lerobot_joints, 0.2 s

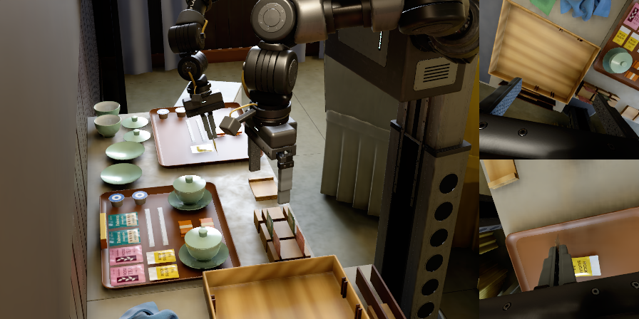R joints 82 49 -112 107 -60 2 68, 413 -299 85, -17 22 -96, 96 -19 -21, 3. L joints 124 38 -131 88 -73 27 134, 564 386 345, 0 0 -100, 0 -100 0, 110. Torso joints 806. Base. Camera 1005 1289 949, -34 -80 -49, -92 39 0
{"right_j1.pos": 82.4, "right_j2.pos": 49.3, "right_j3.pos": -112.0, "right_j4.pos": 107.3, "right_j5.pos": -59.7, "right_j6.pos": 2.3, "right_j7.pos": 68.2, "right_grip.pos": 3, "left_j1.pos": 124.1, "left_j2.pos": 38.2, "left_j3.pos": -130.6, "left_j4.pos": 88.1, "left_j5.pos": -72.9, "left_j6.pos": 26.7, "left_j7.pos": 134.4, "left_grip.pos": 100, "t1.pos": 806.3, "forward.pos": 0.0, "left.pos": 0.0, "turn_left.pos": 0.0}

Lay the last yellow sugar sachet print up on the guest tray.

{"right_j1.pos": 80.5, "right_j2.pos": 48.6, "right_j3.pos": -112.5, "right_j4.pos": 105.0, "right_j5.pos": -58.8, "right_j6.pos": 1.8, "right_j7.pos": 66.6, "right_grip.pos": 25, "left_j1.pos": 124.1, "left_j2.pos": 38.2, "left_j3.pos": -130.6, "left_j4.pos": 88.1, "left_j5.pos": -72.9, "left_j6.pos": 26.7, "left_j7.pos": 134.4, "left_grip.pos": 100, "t1.pos": 806.3, "forward.pos": 0.0, "left.pos": 0.0, "turn_left.pos": 0.0}
